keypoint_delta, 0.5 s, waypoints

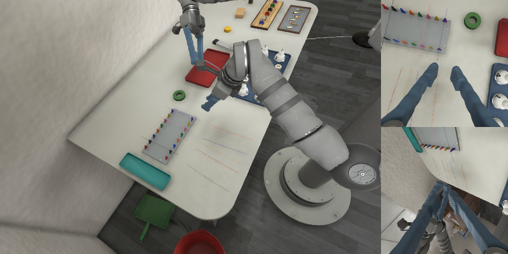R -33 487 605, 7 55 -83, 48 71 51, 17. L -1 556 457, -40 89 21, 47 1 88, 26. Camera 688, -10 84 54, 99 12 0

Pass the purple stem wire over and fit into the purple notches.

done
